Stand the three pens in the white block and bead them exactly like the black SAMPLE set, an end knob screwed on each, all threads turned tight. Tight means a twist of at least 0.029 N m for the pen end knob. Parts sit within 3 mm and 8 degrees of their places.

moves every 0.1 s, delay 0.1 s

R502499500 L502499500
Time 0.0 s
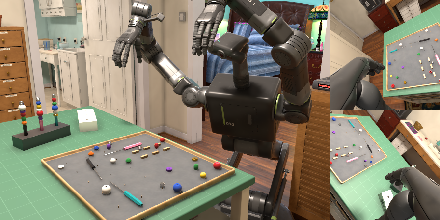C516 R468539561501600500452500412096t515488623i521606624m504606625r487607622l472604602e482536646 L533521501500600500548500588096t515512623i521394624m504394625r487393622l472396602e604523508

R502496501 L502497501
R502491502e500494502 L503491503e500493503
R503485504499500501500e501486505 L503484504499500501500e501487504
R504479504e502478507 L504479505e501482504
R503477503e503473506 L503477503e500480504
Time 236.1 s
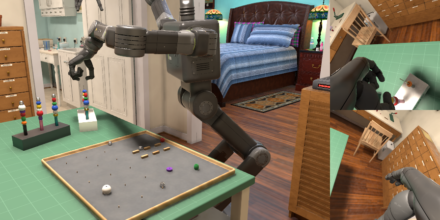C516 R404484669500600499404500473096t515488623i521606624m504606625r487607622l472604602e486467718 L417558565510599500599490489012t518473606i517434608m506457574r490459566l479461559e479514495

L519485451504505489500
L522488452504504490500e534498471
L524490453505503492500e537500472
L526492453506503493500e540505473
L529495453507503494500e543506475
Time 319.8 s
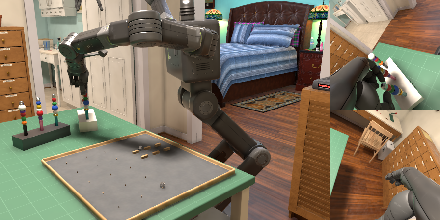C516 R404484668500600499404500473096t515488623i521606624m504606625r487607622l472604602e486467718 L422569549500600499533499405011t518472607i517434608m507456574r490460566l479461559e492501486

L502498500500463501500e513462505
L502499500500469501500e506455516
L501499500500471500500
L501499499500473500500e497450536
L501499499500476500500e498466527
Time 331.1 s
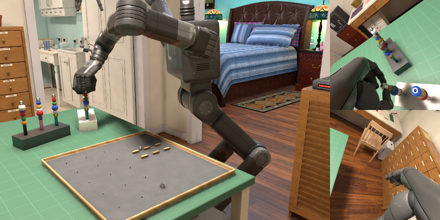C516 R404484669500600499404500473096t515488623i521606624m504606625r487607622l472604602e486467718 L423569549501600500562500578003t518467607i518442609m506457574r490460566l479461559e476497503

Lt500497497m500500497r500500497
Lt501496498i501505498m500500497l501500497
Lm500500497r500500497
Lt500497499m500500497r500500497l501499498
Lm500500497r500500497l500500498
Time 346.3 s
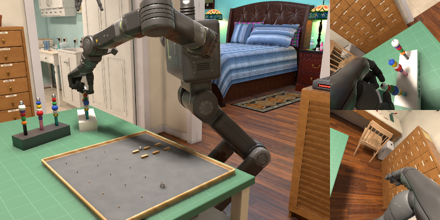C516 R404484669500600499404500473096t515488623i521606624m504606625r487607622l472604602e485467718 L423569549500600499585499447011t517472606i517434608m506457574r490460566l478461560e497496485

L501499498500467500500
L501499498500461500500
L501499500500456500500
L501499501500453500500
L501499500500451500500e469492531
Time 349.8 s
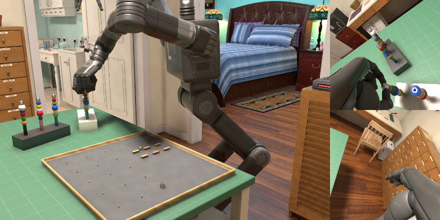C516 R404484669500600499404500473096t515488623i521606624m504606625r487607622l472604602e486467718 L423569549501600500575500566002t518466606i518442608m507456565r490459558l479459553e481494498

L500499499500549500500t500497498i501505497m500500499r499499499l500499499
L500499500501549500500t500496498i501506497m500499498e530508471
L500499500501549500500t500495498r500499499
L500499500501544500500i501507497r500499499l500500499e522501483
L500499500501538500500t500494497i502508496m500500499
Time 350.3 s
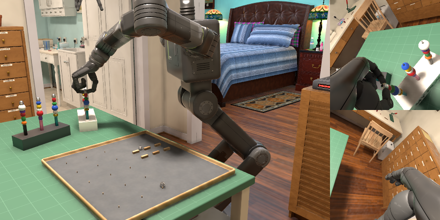C516 R404484668500600499404499473096t515488623i521606624m504606625r487607622l472604602e486467718 L423569548501600499599499483002t518466606i518442608m507455564r490458557l478458552e495497485

L499499500501535500500r500499499e508501494
L499499500501533501500t500492497i502508496e503516493
L500499500501533501500i501508496
L501499500500534500500
L501499500500537500500
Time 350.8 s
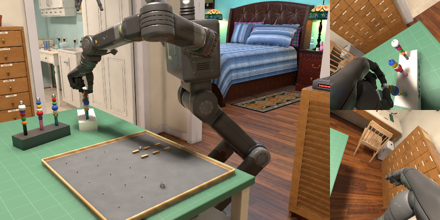C516 R404484668500600499404499473096t515488623i521606624m504606625r487607622l472604602e486467718 L422569549500600499570500429001t519466606i519443608m507455563r490457556l478459551e496504483

L500499501500541500500
L501500501500545500500
L501500501500549500500
L502499501500550500500e468512526
L502499501500549500500
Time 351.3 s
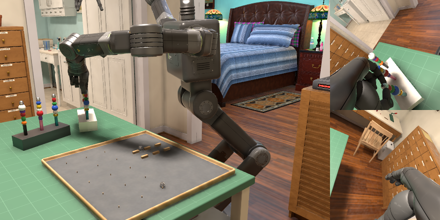C516 R404484668500600499404500473096t515488623i521606624m504606625r487607622l472604602e486467718 L422569549500600500498500400001t519465606i519443608m507455563r490457556l478459551e484515490

L502499501500550500500e467503535
L502500501500550500500
L502499500500544500500
L502499500499535500500e482498527
L502499499499521500500
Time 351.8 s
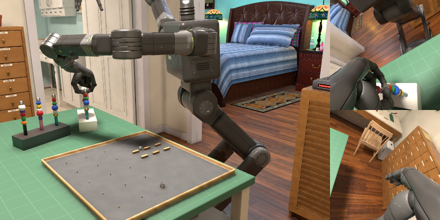C516 R404484669500600499404500473096t515488623i521606624m504606625r487607622l472604602e486467718 L422569550500600501425501434002t520466606i519443608m507455563r490457556l478459551e470517506

L502499499499509500500
hold
hold
hold
L501499499500507501500t500492496i501509495
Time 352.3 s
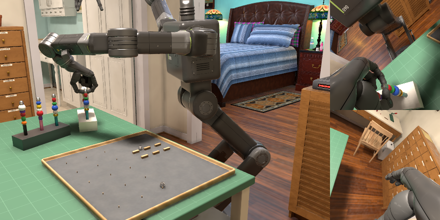C516 R404484668500600499404500473096t515488623i521606624m504606625r487607622l472604602e486467718 L423569550500600501417500445001t518465606i519443608m507455563r490457556l478459551e468516508

L501499499500515501500i501510495
L502499500500523500500t500491495e491497516
L502499500500527500500e490489519
L502499499500525500500e493483517
L502499499499519500500e495484514
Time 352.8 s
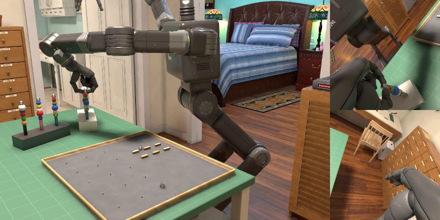C516 R404484669500600499404500473096t515488623i521606624m504606625r487607622l472604602e486467718 L423569550500600501403500476001t517466606i518443608m507455563r490457556l478459551e465512515

L502499499500511500500
L501499499500504500500
hold
hold
L501499500500507501500
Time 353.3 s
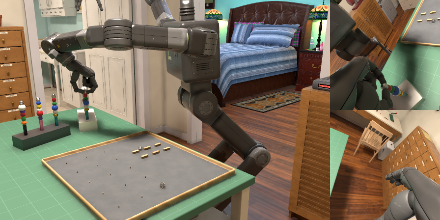C516 R404484668500600499404500473096t515488623i521606624m504606625r487607622l472604602e486467718 L423569550500600500401500490001t517466606i518443608m507455563r490457556l478459551e464511517

L502499500500515501500
L502499499500522500500e497495509
L502499499500527500500
L502499499500525500500
L502499499500519500500
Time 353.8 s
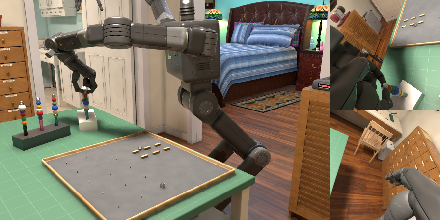C516 R404484669500600499404500473096t515488623i521606624m504606625r487607622l472604602e486467718 L423569550500600501403500524001t518466606i518443608m507455563r490457556l478459551e463509520

L501499499500511500500
hold
hold
hold
Lt500495498i501505497
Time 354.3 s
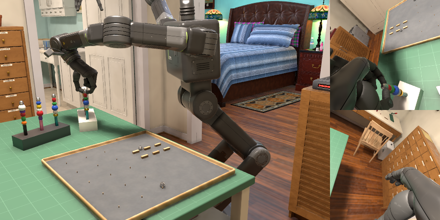C516 R404484669500600499404500473096t515488623i521606624m504606625r487607622l472604602e486467718 L423569550501600501407500537001t518466606i518443608m507455563r490457556l478459551e463509520

Lt501500500i500501500
Lt500501500i500499500
Lt500502500i500499500
Lt499502499i500498499
Lt499503500i499498500
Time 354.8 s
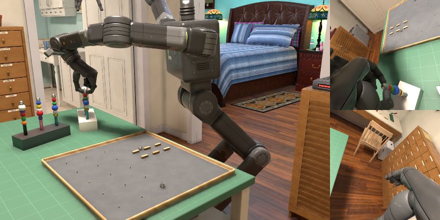C516 R404484669500600499404500473096t515488623i521606624m504606625r487607622l472604602e486467718 L423569550500600501407500537004t519468606i518441609m507455563r490457556l478459551e463509520

Lt499506500i499492499m500501504r500502503l500500502
Lt499504500i499494499m500501506r500501503l500501503
Lt500501500m500500506r500502507l501503504
Lm500500506l501502505
Li500501500m500500505r500500504l500500503
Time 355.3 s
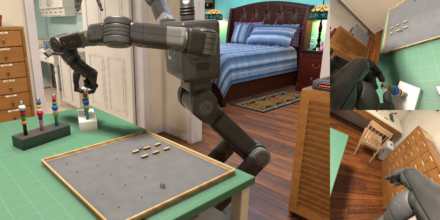C516 R404484669500600499404500473096t515488623i521606624m504606625r487607622l472604602e486467718 L423569550500600501407500537012t518472606i517434607m507456569r490459561l478461555e463509520

Lm500501504r500500502l500499503
L501495499r500500502l501500502e501491502
L501488499l501500502e501485504
L505480496500496501500e504483497
L511477489500489501500r500501501l500500501e510483485
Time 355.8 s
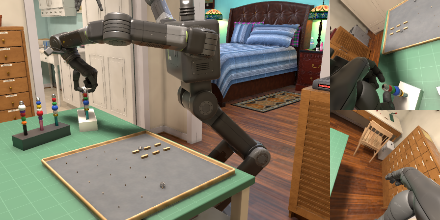C516 R404484669500600499404500473096t515488623i521606624m504606625r487607622l472604602e486467718 L423566550500600500407500536010t518471606i518435607m507457574r490459565l479461559e464504520

L519482480500482500500e515487473
L524493473500477499500
L526503470500474500500
L525509472501473500500
L524511475501473500500e525504464
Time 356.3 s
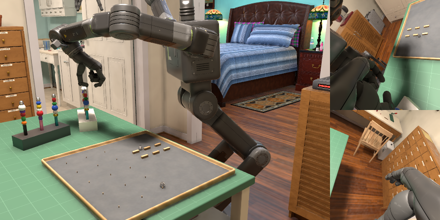C516 R404484668500600499404500473096t515488623i521606624m504606625r487607622l472604602e486467718 L434562538499600500400499499010t518471606i518435607m507457574r490460566l479461560e475502502

L522511477500473499500e528503467
L521511478500473500500e529505468
L520513478500473500500e529509470
L520513478500473500500e532508471
L520512479501473500500e534506473
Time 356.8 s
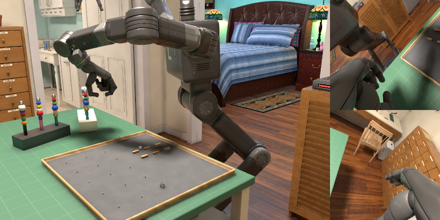C516 R404484669500600499404500473096t515488623i521606624m504606625r487607622l472604602e486467718 L445568527500600500413499451010t518471606i518435607m507457574r490460566l479461560e491505486

L519513480501473500500
L518513480500473500500
L518513480500474500500
L518513481500474500500
L519514480500473500500e542508483
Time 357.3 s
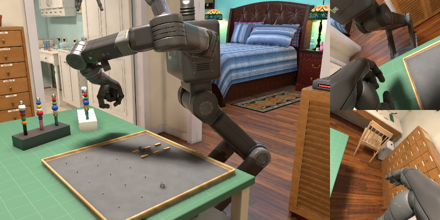C516 R404484668500600499404500473096t515488623i521606624m504606625r487607622l472604602e486467718 L455576517500600500446500416010t518471606i518435607m507457574r490460566l479461560e511510475

L519515480501473500500e543508486
L518514481501474500500e542511489
L518515480500474500500e543513491
L519516479500473500500e546511493
L520518478500473500500
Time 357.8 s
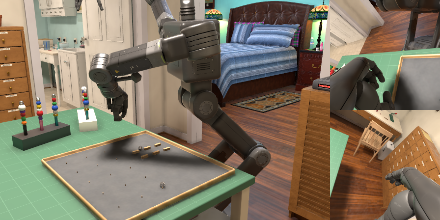C516 R404484668500600499404499473096t515488623i521606624m504606625r487607622l472604602e486467718 L464583507500600500487500401010t518471606i518435607m507457574r490460566l479461560e529514470

L521518478500474501500
L522520476499474500500
L521519477499476500500
L519517479500480500500
L514513485500487500500
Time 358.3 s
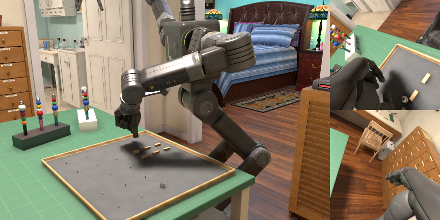C516 R405484668500600499404499473096t515488623i521606624m504606625r487607622l472604602e486467718 L477594494500600500538500408010t518471606i518435607m507457574r490460566l479461560e557522472

L508508491500492500500
L503503496
hold
hold
hold
hold
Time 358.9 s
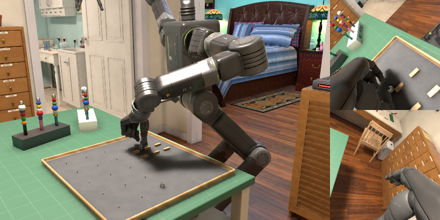C516 R405484668500600499404499473096t515488623i521606624m504606625r487607622l472604602e486467718 L480597491500600500548500412010t518471606i518435607m507457574r490460566l479461560e561523473

hold
L498500501
hold
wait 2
L500505500
L500510500
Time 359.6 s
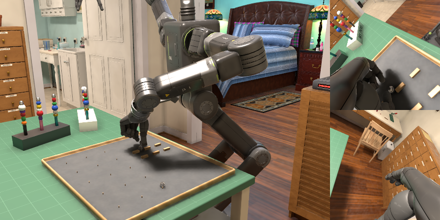C516 R405484668500600499404499473096t515488623i521606624m504606625r487607622l472604602e486467718 L480598491499600500548500412010t518471606i518435607m507457574r490460566l479461560e560523473

L500513500
L499511500500499500500
L500508500
L500505501
hold
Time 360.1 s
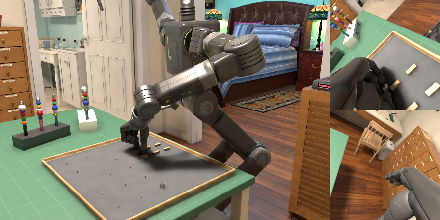C516 R405484668500600499404499473096t515488623i521606624m504606625r487607622l472604602e486467718 L480603491500600500548500412010t518471606i518435607m507457574r490460566l479461560e558523472

L499500500
Li500499501
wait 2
Lt499495500i500504500
hold
Lt500496500i500505500
Lt500498500i500504500
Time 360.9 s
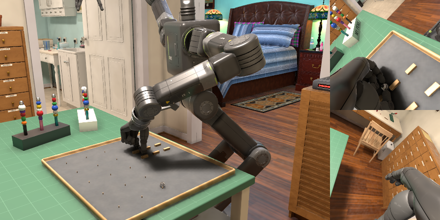C516 R405484668500600499404499473096t515488623i521606624m504606625r487607622l472604602e486467718 L480604491500600500548500412005t517467606i518439607m507457574r490460566l479461560e558523472

Li500504501
Lt500502500i500500501
Lt501500499i501501499r500500499l500500499
L500501500t501497498i501503498m500500497r500500497l501500497
Lt501495497i501505497
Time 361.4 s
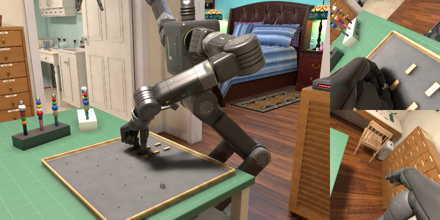C516 R405484668500600499404499473096t515488623i521606624m504606625r487607622l472604602e486467718 L480604491500600500548500412004t518468606i519441607m507457574r490460566l478461559e558523472

Lt500496498m500500497r500500497l501499497
Lt500495498i500505498m500500497r500500497l501500498
Lm500500497l500500498
Lm500500497r500500497l500500498
Li501506498m500500497l500500498
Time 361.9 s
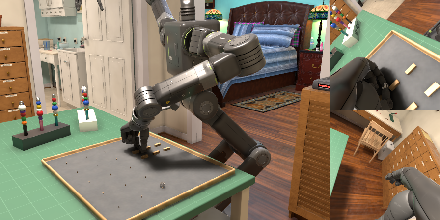C516 R405484668500600499404499473096t515488623i521606624m504606625r487607622l472604602e486467718 L480604491500600500548500412001t518466605i518442607m507457568r490460561l479460555e558523472

Lm500500497r500499497l500499498
L499498500
L499493500m500499497r500499498l500499498
L498486502
L496480505500499500500
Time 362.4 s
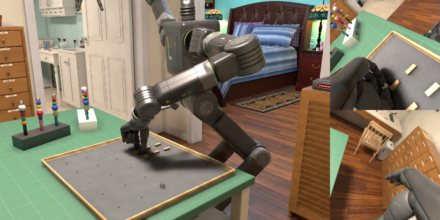C516 R405484668500600499404499473096t515488623i521606624m504606625r487607622l472604602e486467718 L480602491500600500548500412002t518466606i518442607m507456564r490459558l478459552e559523472

L488476514500496500500m500499499r499499499l500499499
L478474527500492500500
L471472536500489500500
L468471538500487500500r500498499
L468470538500485500500
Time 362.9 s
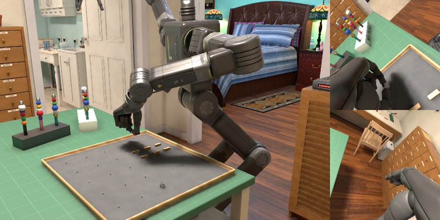C516 R405484668500600499404499473096t515488623i521606624m504606625r487607622l472604602e486467718 L470589503500600499559500419002t518466606i518442607m507455563r490458556l478458551e554521471

L470470538500484500500
L470470538501483500500
L469471538501482500500
L469472538500481500500
L469473538500481500500
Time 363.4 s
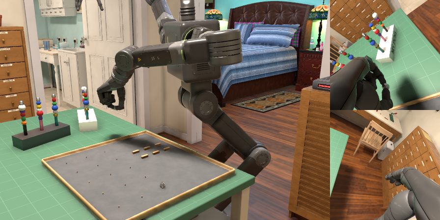C516 R405484668500600499404499473096t515488623i521606624m504606625r487607622l472604602e486467718 L453574522500600499580499440002t518466606i518442607m507455563r490457556l478458551e536515470

L468474539501481501500
L468477539501482500500
L468479540501483500500
L467482541500483500500
L466488542500484501500
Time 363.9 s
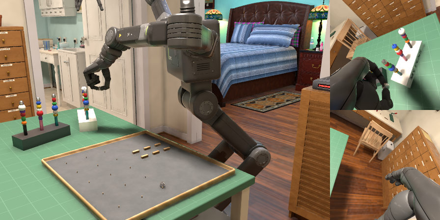C516 R404484668500600499404499473096t515488623i521606624m504606625r487607622l472604602e486467718 L435561543500600500595499469002t518466606i518442607m507455563r490457556l478458551e507504477

L466494543500485501500e443484538
L470502538500488500500e452488537
L477508529500491500500
L484511519501494501500
L492508510501497501500
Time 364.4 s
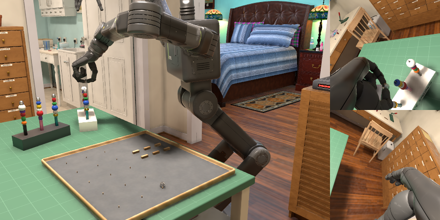C516 R404484669500600499404500473096t515488623i521606624m504606625r487607622l472604602e486467718 L419562562501600499600499490002t518466606i518442607m507455563r490457556l478458551e484500493

L497503503
L500500500500499500500
hold
hold
hold
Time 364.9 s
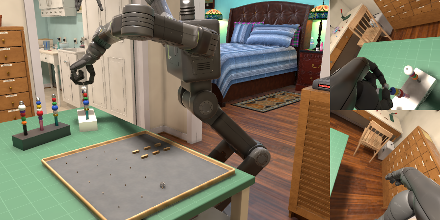C516 R404484669500600499404500473096t515488623i521606624m504606625r487607622l472604602e486467718 L417563563501600500600499493002t518466606i518442607m507455563r490457556l478458551e482501494

hold
hold
L502499498
L503499498
hold
hold
